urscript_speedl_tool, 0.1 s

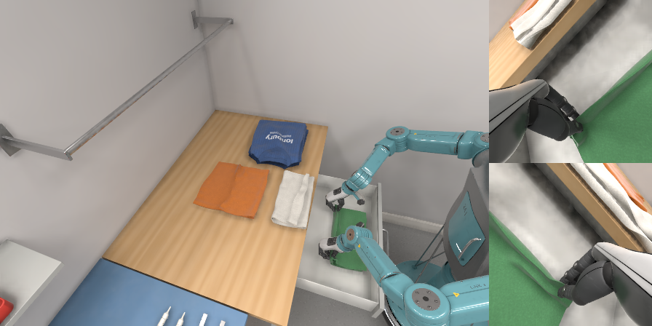R 374 1037 728, 19 98 -5, -95 20 26, 2, tips 15 34 125, 22 50 126, 5 51 126. L 296 1036 498, 19 98 -7, 91 -20 -37, 1, tips 16 -36 125, 21 -53 126, 2 -52 125. Base. Camera 1730, -4 69 72, 100 6 0

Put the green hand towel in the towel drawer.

speedl(in_tool([0.000, 0.000, 0.006, 0.00, 0.00, 0.00]), a=5) # right
rq_move(255) # right
set_thumb([0.000, 0.000, 0.000]) # right
set_index([0.000, 0.000, 0.000]) # right
set_middle([0.000, 0.000, 0.000]) # right
speedl(in_tool([-0.001, -0.005, 0.002, 0.00, 0.00, 0.00]), a=5) # left
rq_move(255) # left
set_thumb([0.000, 0.000, 0.000]) # left
set_index([0.000, 0.000, 0.000]) # left
set_middle([0.000, 0.000, 0.000]) # left
set_base([0.000, 0.000, 0.00])
